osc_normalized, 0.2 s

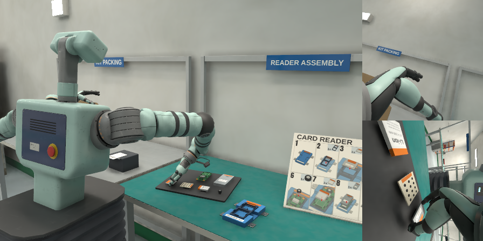R 454 -149 25, -9 54 -84, -99 -13 2, 34, tips 12 7 105, 12 72 106, 5 36 62. L 442 311 374, 62 -76 -23, -76 -49 -44, 81, tips 13 10 103, 18 -89 104, 3 -89 105. Base. Camera -609 -870 566, 83 53 -20, 54 -84 -1

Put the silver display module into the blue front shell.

[-0.001, 0.002, -0.003, 0.000, 0.000, 0.000, 0.04, 0.000, -0.020, 0.000, 0.000, 0.015, 0.000, 0.000, 0.000, 0.000, 0.000, 0.000, 0.000, 0.000, 0.000, 0.000, -1.00, 0.000, 0.000, 0.000, 0.000, 0.000, 0.000, 0.000, 0.000, 0.000, 0.000, 0.000, 0.000]
